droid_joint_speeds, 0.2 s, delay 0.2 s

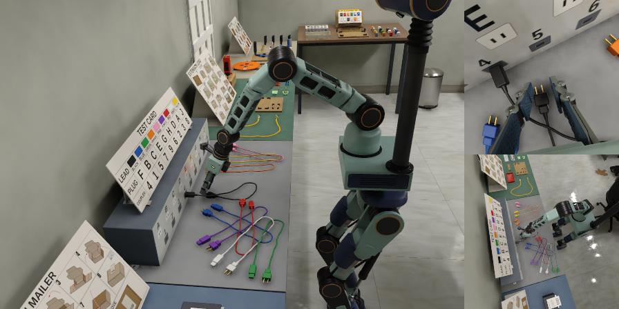R joints -18 50 -17 103 40 6 -18, 636 13 40, 42 -9 -91, -21 -98 0, 34. Torso joints 387. Base. Camera 260 1380 968, 16 -86 -48, -99 -15 -7

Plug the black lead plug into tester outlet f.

[-0.08, -0.01, -0.01, 0.05, 0.02, -0.03, 0.05, 0.75, 0.000, 0.000, 0.000, 0.00]
